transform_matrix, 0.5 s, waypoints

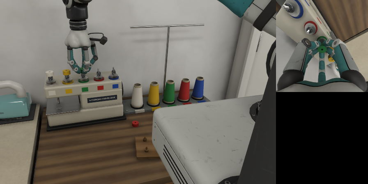R 678 316 227, 0 0 -100, -1 100 0, 20, tips 0 -18 146, 19 -6 147, 12 15 147, -11 14 147, -17 -6 147. Base. Camera -156 340 524, 86 -26 -44, -28 -96 2
matrix: -1.000 -0.012 0.001 0.678 -0.012 1.000 -0.004 0.316 -0.001 -0.004 -1.000 0.227; gripper: 0.020; thumb: 0.000 -0.018 0.146; index: 0.019 -0.006 0.147; middle: 0.012 0.015 0.147; ring: -0.011 0.014 0.147; little: -0.017 -0.006 0.147
base: 0.000 0.000 0.000

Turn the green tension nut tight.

matrix: -0.488 0.873 0.000 0.678 0.873 0.488 -0.002 0.316 -0.002 -0.001 -1.000 0.228; gripper: 0.006; thumb: 0.000 -0.011 0.142; index: 0.005 -0.001 0.140; middle: 0.003 0.005 0.140; ring: -0.004 0.004 0.141; little: -0.004 -0.002 0.140
